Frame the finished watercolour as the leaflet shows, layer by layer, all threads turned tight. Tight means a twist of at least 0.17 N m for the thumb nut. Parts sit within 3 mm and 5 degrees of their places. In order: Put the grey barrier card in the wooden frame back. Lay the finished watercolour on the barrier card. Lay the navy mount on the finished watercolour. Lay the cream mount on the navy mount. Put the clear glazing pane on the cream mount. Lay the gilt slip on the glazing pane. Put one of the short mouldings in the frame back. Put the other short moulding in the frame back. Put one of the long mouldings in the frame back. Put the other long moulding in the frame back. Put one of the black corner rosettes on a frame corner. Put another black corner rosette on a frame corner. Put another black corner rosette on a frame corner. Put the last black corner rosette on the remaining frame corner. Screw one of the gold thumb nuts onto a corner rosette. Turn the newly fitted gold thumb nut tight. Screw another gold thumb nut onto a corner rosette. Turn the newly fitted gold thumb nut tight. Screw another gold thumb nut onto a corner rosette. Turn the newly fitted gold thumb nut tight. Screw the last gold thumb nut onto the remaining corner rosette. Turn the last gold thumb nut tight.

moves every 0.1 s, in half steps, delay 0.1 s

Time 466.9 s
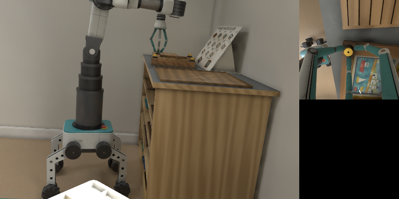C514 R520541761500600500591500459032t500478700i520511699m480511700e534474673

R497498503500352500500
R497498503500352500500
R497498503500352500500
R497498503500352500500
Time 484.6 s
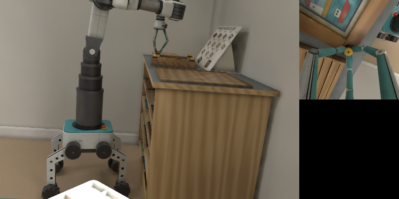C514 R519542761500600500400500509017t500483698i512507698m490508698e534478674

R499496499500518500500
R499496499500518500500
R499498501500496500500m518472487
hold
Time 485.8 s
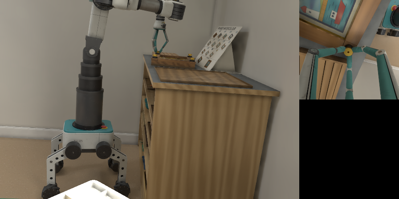C514 R519542761500600500402500521016t500483698i511508698m489507698e534478674

hold
R499498501500508500500
hold
Rt501523491i474488488m517471487
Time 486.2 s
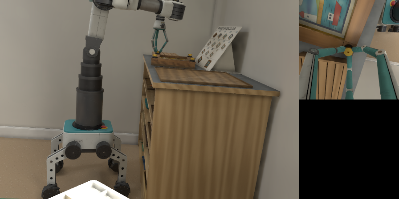C514 R519542761500600499404500529016t500483698i511507698m489507698e534478675

hold
Rt501518494i480491492m517484492
Rt500506499i493497498m504493498
Rt500499500i500501500m499500500
Ri501501500m498500500
Rt500498500m498500500
Rt500498500i501501500m498500500
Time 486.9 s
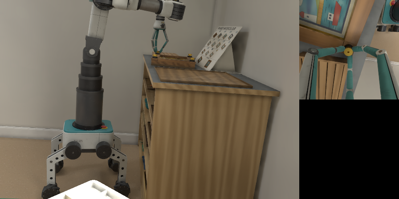C514 R519542761500600499404500529021t500481699i514508699m488509699e534478675

Rt500494500i506504500m493502500
Rt500488500i513507500m485506500
Rt500484501i516509501m483509501
Rt500483501i516509501m483509501
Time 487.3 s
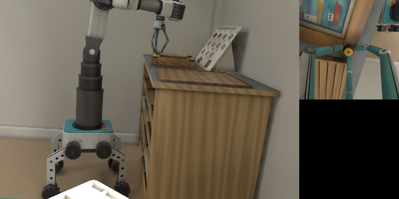C514 R519542761500600499404500529041t500471699i523513699m477513699e534478674

Rt500490501
Rt500496500
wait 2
R497496500
R497480500
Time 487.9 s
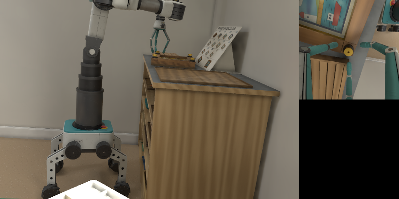C514 R519542761500600499404500529070t500458699i535521700m464521700e534478674

R497460500
R495428494
R488408487e504440493
R477406467e509428475
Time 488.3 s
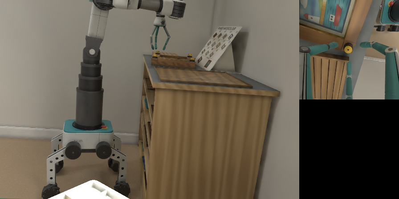C514 R519535761500600500404500529070t500458699i535521700m464521700e534475674

R466416449e513430458
R453434426e515430437
R445448409e515444426
R439456399e514460421
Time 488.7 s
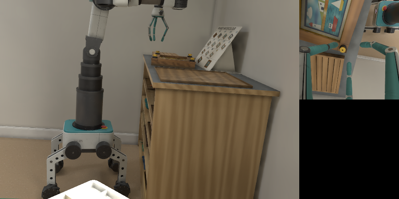C514 R513521752501600500404500529070t500458699i535521700m464521700e536464669

R436460396
R436460396499498501500
R437462397e503456424
R440464403e500454426
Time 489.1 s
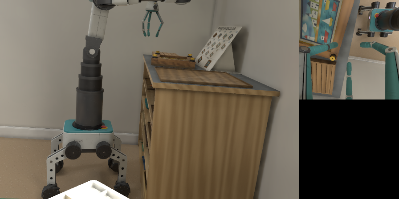C514 R503514734501600500404501529070t500458699i535521700m464521700e538457656

R445468415e497458438
R457474436
R472482458
R485490478
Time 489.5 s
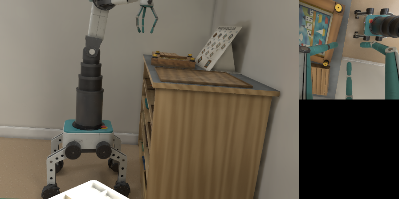C514 R494509720501600500404501528070t500458699i535521700m464521700e537450645

hold
R494498500
hold
hold
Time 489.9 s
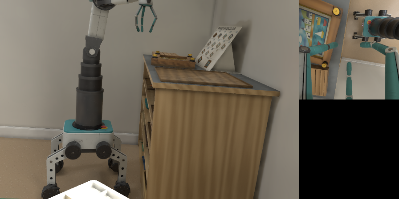C514 R493509718500600500404500528070t500458699i535521700m464521700e537450643

hold
hold
hold
hold
